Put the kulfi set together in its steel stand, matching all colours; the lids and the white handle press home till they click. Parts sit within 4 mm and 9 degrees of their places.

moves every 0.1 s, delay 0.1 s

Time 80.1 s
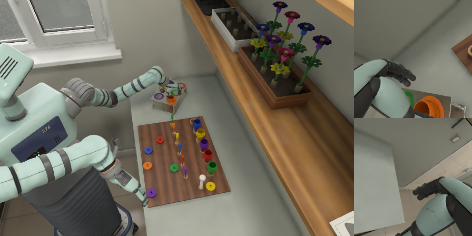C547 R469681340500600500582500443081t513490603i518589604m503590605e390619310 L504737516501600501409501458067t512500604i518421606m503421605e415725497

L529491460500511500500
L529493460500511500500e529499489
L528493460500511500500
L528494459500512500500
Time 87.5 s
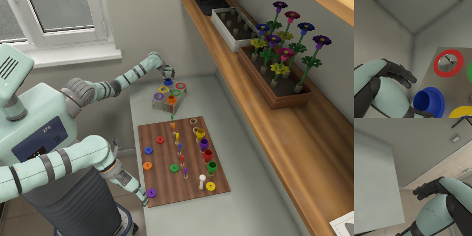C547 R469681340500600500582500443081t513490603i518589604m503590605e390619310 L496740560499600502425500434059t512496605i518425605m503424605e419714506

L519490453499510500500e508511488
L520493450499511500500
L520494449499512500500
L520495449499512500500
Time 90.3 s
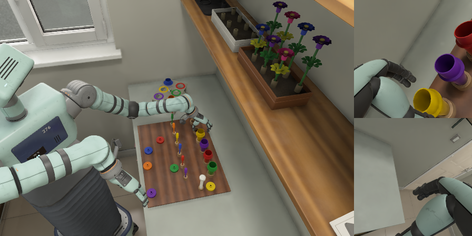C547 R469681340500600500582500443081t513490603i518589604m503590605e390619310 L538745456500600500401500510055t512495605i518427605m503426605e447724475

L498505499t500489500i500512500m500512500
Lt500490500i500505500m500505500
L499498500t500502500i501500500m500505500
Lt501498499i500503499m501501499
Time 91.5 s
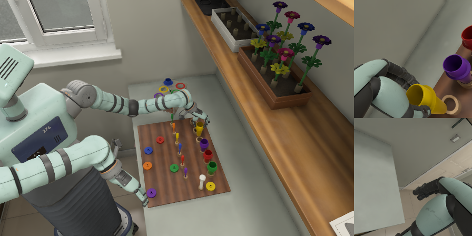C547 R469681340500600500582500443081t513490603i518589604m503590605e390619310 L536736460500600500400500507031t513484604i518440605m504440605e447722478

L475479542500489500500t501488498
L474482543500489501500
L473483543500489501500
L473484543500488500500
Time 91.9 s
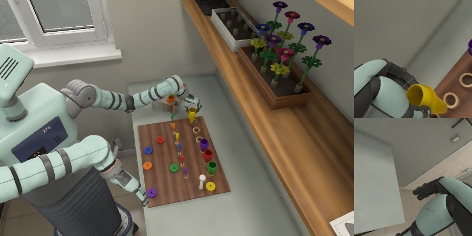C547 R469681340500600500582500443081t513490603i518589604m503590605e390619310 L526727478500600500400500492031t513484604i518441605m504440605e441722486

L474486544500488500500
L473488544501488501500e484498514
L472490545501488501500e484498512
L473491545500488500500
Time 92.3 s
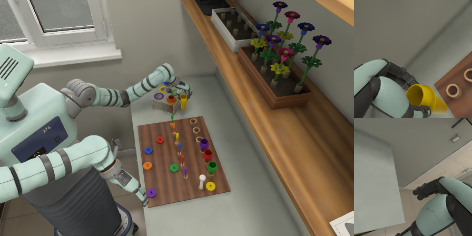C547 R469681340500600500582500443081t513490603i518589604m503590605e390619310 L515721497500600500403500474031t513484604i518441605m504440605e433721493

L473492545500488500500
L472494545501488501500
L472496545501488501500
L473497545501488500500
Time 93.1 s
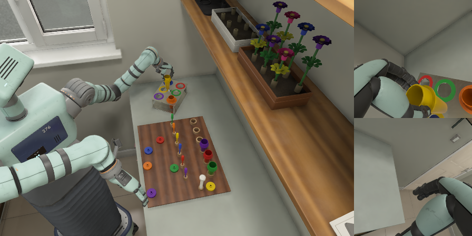C547 R469681340500600500582500443081t513490603i518589604m503590605e390619310 L493719537500600499419500442031t513484604i518441605m504440605e419718502

L487518520501494500500
L494519508
L497511501
L499503499
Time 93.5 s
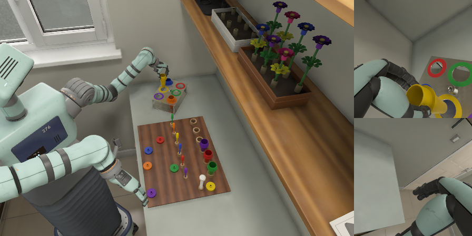C547 R469681340500600500582500443081t513490603i518589604m503590605e390619310 L487727547500600499424500435031t513484604i518441605m504440605e414720502

L499499499
hold
L499500500
L499509500501500500500
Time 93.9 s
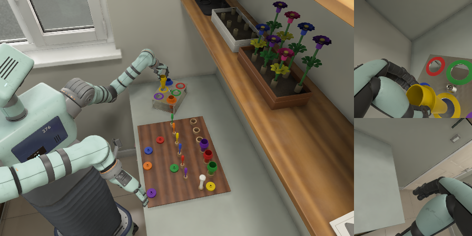C547 R469681340500600500582500443081t513490603i518589604m503590605e390619310 L487728547500600500424500435031t513484604i518441605m504440605e414720502

L500520499
L499531499
L499536499
L499530500t500488498i500507499
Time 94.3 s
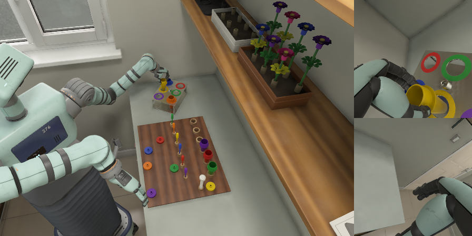C547 R469681340500600500582500443081t513490603i518589604m503590605e390619310 L487737547500600501424500435031t513484604i518441605m504440605e412724499

L499521500
L498510499
L498502499
hold
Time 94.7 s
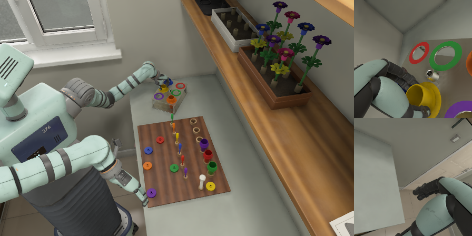C547 R469681340500600500582500443081t513490603i518589604m503590605e390619310 L487747547500600501424500435031t512484604i518441605m504440605e410726496

hold
Lt501491499i500505499m500503499
L499499500t500497500i500502500m500501500
Lt500501500i500499500m500499500
Lt500501500i500499500m500499500
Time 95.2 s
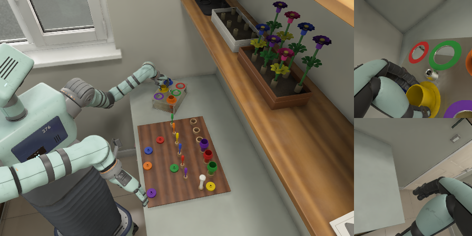C547 R469681340500600500582500443081t513490603i518589604m503590605e390619310 L487748547500600501424500435032t512485605i518440606m504440606e410726496

L499497499t500502500i500498500m500498500
L499495499t500502500i500498500m500497500
L499485499t500505500i500493500m500494500
L499476497500501501500t501510500i500488500m500489500
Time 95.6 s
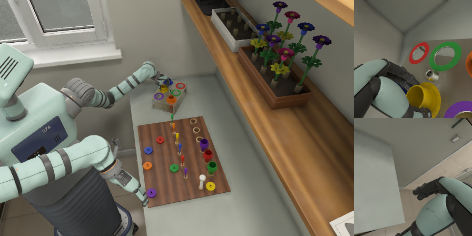C547 R469681340500600500582500443081t513490603i518589604m503590605e390619310 L488746547500600500424500435037t512487605i518438606m504437606e410726496

L505474487500503500500t501514500i500484500m500485500
L511478475500506500500i499487500m500487500
L517484464500509500500i499492499e513504493
L521490457500511500500
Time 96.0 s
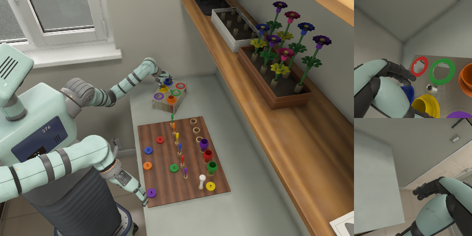C547 R469681340500600500582500443081t513490603i518589604m503590605e390619310 L491737539500600501420500440066t512500605i518421606m503421606e412725497

L522493454500512500500
L522494454499512500500
L522494454499512500500
L522494455499512500500
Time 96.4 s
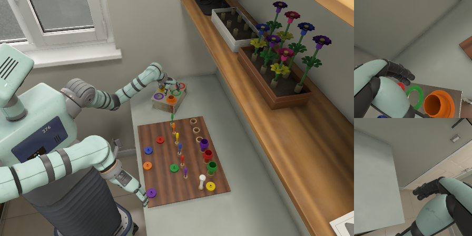C547 R469681340500600500582500443081t513490603i518589604m503590605e390619310 L501735519499600501411500455070t513502605i517419605m503420606e418727493

L522495454499511500500
L522495454499511499500
L522495454499512499500
L522496454500512500500
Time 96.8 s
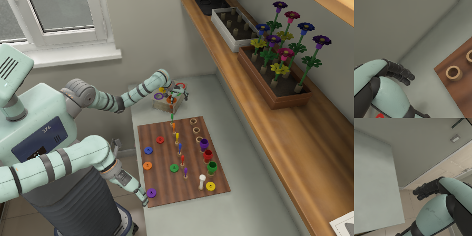C547 R469681340500600500582500443081t513490603i518589604m503590605e390619310 L511733499500600501404500471070t513502605i517419605m503420606e426728489

L522496454500512500500e523500484
L522496454499512500500
L522497455499512499500
L522497455499511499500
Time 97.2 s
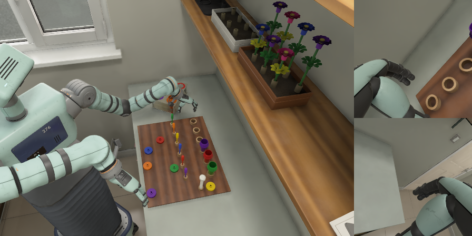C547 R469681340500600500582500443081t513490603i518589604m503590605e390619310 L522732478499600501401499489070t513502605i517419605m503420606e436727482

L522498454499511500500
L522498454499512500500
L522498454499512499500
L521499455500512499500
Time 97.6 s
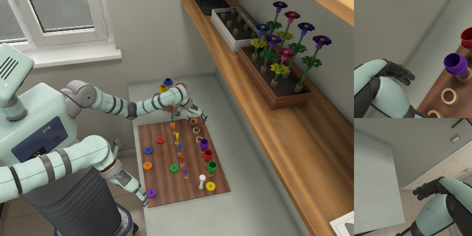C547 R469681340500600500582500443081t513490603i518589604m503590605e390619310 L532732458499600500400499507070t513502605i517419605m503420606e446725475

L519504458500511499500
L517508464499509499500
L511513477499506500500
L504516489
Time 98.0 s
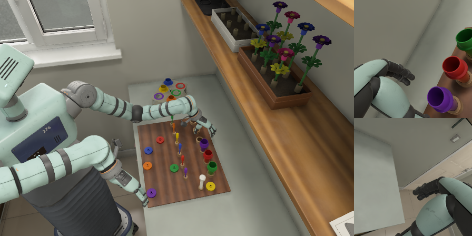C547 R469681340500600500582500443081t513490603i518589604m503590605e390619310 L540735441500600500402500521070t513502605i517419605m504420606e454722467

L500511497
L498503500
hold
hold
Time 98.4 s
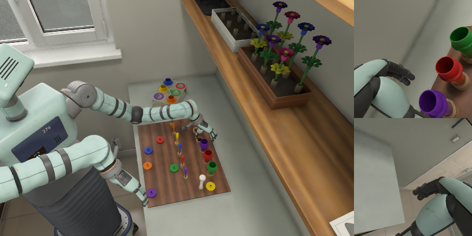C547 R469681340500600500582500443081t513490603i518589604m503590605e390619310 L541740439499600500403500523070t513502605i517419605m504420606e454723465

L498510500t500498500i500504500m500502499
L498521500t500492500i500510500m500508499
L498520500t500488500i500513500m500512500
L499513500t500489500i500513500m500512500
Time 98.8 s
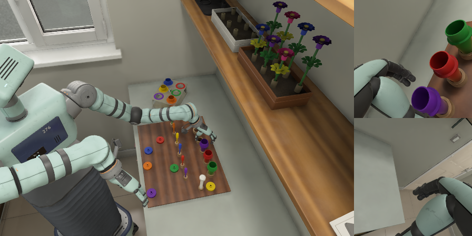C547 R469681340500600500582500443081t513490603i518589604m503590605e390619310 L541746439499600500403499523060t513498605i517426605m504424605e452724465

L499505500t500489500i500512500m500512500
Lt500490500i500511500m500512500
Lt500490500i500505500m500505500
Lt500502500i500499500m500505500
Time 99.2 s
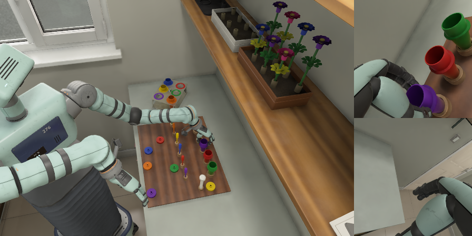C547 R469681340500600500582500443081t513490603i518589604m503590605e390619310 L541749439500600500403500522034t513486605i517439605m504439605e451725465

Lt500498499i500502499m500500499
L498496500t500494499i500506499m500502499
L498484500t501489498i500507499m500502499
L498472501t501493499i500504500m500502500
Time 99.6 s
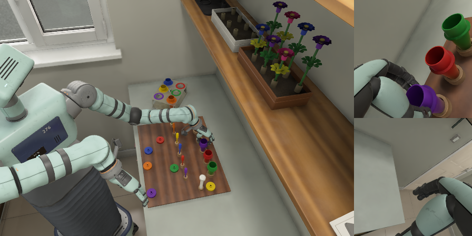C547 R469681340500600500582500443081t513490603i518589604m503590605e390619310 L541748439499600500403499522033t513486605i518440605m503439605e451725465

L493466508500498499500t501492499i500506500m500504500e504496501
L486465518500495500500i500506499
L478470530500492500500t500491499i500508499
L472475538500489500500t500489498i499508498m500504498
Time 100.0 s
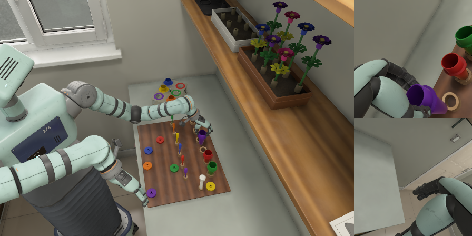C547 R469681340500600500582500443081t513490603i518589604m503590605e390619310 L537734445500600500402500517032t513485604i518441606m503440606e452724467

L469479542500488500500t500488498
L469481543501487501500m500504499
L469483544501487501500
L469485543500487501500e483503516
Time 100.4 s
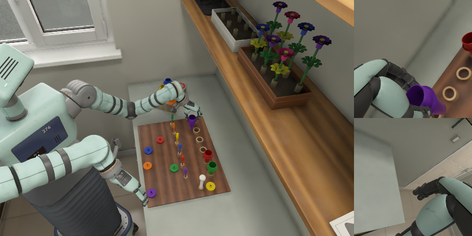C547 R469681340500600500582500443081t513490603i518589604m503590605e390619310 L525726464500600500400500499031t513485604i517441605m503441605e445726476

L468486544500487501500e482503515
L468488545501487501500e481502516
L468489545501487500500
L467491545500487500500
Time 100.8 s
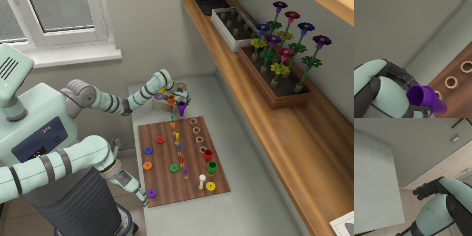C547 R469681340500600500582500443081t513490603i518589604m503590605e390619310 L512721483500600500402500480031t512485604i517441605m503441605e437727483

L467493545500487501500
L467494545501486501500e480500513
L467496545501486501500e480500510
L467498545500487501500e479500510
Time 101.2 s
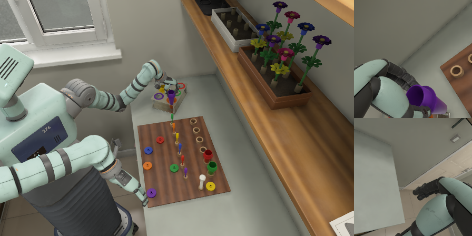C547 R469681340500600500582500443081t513490603i518589604m503590605e390619310 L498718503500600500408500461031t512485604i517441605m503441605e427727490

L468499546500487500500e479499509
L468502545501487500500e479500507
L470507541501488501500e480502504
L474513535501489501500
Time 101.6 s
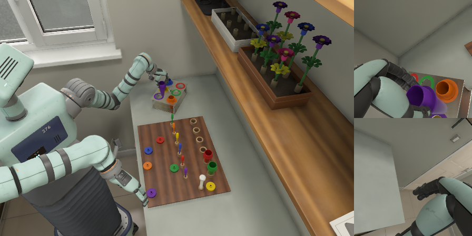C547 R469681340500600500582500443081t513490603i518589604m503590605e390619310 L485719523500600500417500444031t512485604i517441605m503441605e418727494

L484518522500493500500
L492520509501497500500
L496513502501499500500
hold
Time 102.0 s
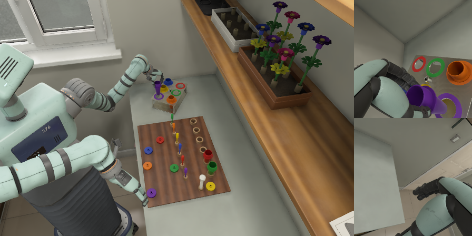C547 R469681340500600500582500443081t513490603i518589604m503590605e390619310 L480727531500600500422500437031t512485604i517441605m503441605e411729492

hold
hold
L500509500
L502522500499500499500
L501531500
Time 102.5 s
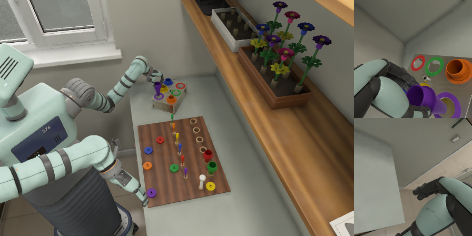C547 R469681340500600500582500443081t513490603i518589604m503590605e390619310 L480730531500600500422500437031t512485604i517441605m503441605e410730491

L499535499500500500500
L498531499
L498522500
L499510499
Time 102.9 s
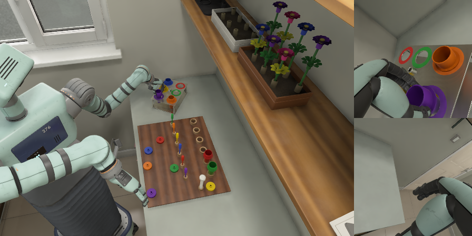C547 R469681340500600500582500443081t513490603i518589604m503590605e390619310 L480744531500600499422500437031t512485604i517441605m503441605e405734486

hold
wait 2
L499498500t500494499i500504499m500502499
L499499500t501500500i500501500m500501500
Lt500501500i500499500m500499500
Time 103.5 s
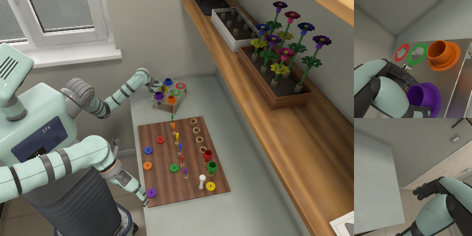C547 R469681340500600500582500443081t513490603i518589604m503590605e390619310 L481747531500600499422500437032t512485604i517441605m503440605e404735485

Lt500501500i500498500m500498500
L498497500t500502500i500498500m500497500
L498495500t500502500i500497500m500497500
L499485499t500508500i500490500m500491500
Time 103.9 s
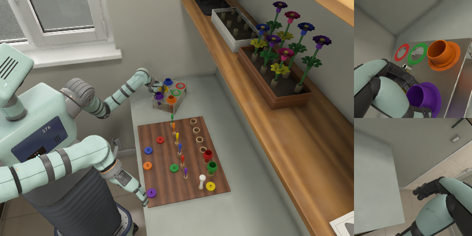C547 R469681340500600500582500443081t513490603i518589604m503590605e390619310 L480747531500600499422500437037t513488605i517439606m503438605e404735485

L501475496500501500500t500512500i500485500m500486500
L507474485500504500500t500514500i500483500m500484500
L515478473500507500500t500509500e518500498
L521485463500510500500t500504500e520502493
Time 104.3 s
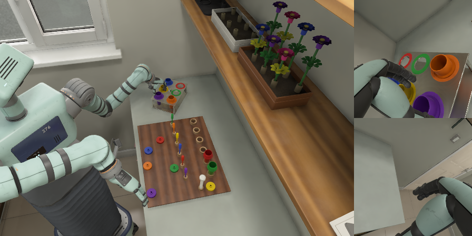C547 R469681340500600500582500443081t513490603i518589604m503590605e390619310 L483738526500600499420500441065t513500605i517422606m503423606e407734487

L525490457500512500500e519503491
L526492454500513500500
L526494454500513500500
L526494454499513500500
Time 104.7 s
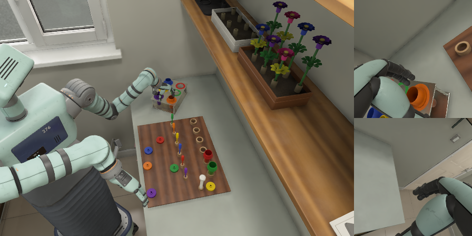C547 R469681340500600500582500443081t513490603i518589604m503590605e390619310 L494735507500600500410500456070t512502605i517419606m503420606e416735483

L526494454499512499500
L526495454500512499500
L526496455500513500500
L526496455499513500500
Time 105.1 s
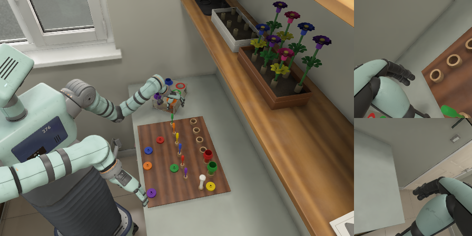C547 R469681340500600500582500443081t513490603i518589604m503590605e390619310 L506733487500600500404500474070t512502605i517419606m503420606e425735478

L526496454499512499500
L526496454500512499500
L526496455500513500500e525494482
L526496454499513500500
